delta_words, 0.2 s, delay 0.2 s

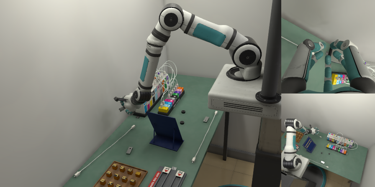R -169 800 1328, -45 63 63, 77 -8 63, 28, tips 0 -22 147, 21 -7 147, 13 18 147, -13 18 147, -21 -7 147. Base. Camera 1775, -5 48 88, 99 10 0

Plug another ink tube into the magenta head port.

R left 5 up 1 near 7 tipnear 2 cw 13 tipleft 9 close 1t500500500i500500500m500500500r500500500l500500500
